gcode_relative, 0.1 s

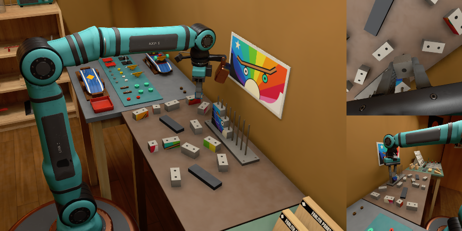R 592 -56 135, 1 0 -100, 65 76 1, 29. Camera -141 -1042 801, 45 72 -53, 85 -53 0

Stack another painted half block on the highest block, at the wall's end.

G91 G1 X4.1 Y-7.9 Z8.3 A-0.3 B0.3 C-7.2 S19.2
